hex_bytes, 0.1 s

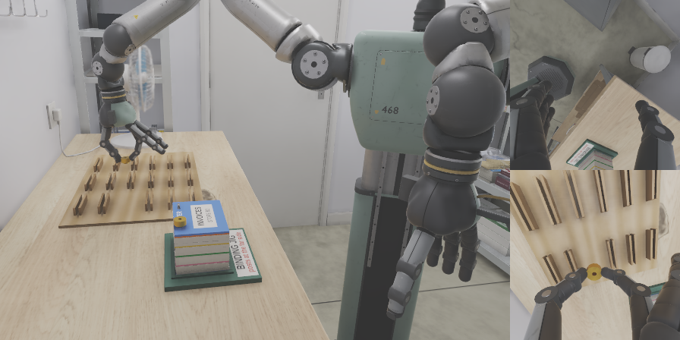R -336 345 1023, 10 100 1, 99 -10 5, 19, tips 0 -20 146, 23 104 128, 0 16 145, -23 103 128. L 230 308 438, -1 100 -1, -74 -2 -67, 126, tips 0 73 145, 23 -71 147, 0 -71 147, -23 -71 147. Base. Camera 485, 1 34 94, 100 -3 0

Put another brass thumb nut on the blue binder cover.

7108807AA81583D5EDF8D800800800800800800800800800800800800800800800800800800011800800800800800800800800800800800800800800800
